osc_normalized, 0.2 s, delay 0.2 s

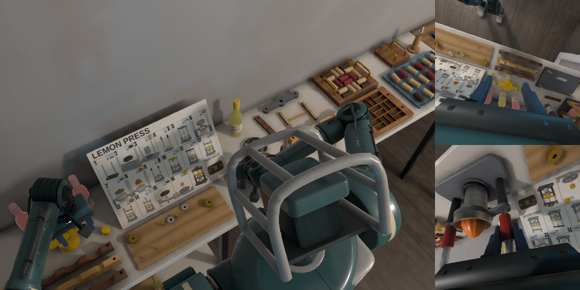R 446 -177 156, 65 -18 -74, 27 96 0, 23. L 401 362 333, 0 0 -100, -9 100 0, 62. Base. Camera -161 288 1321, 50 -30 -81, -53 -85 -1

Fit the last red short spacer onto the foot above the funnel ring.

[0.000, 0.002, -0.018, 0.000, 0.000, 0.000, 0.78, 0.000, 0.000, 0.000, 0.000, 0.000, 0.000, -0.12, 0.000, 0.000, 0.000]
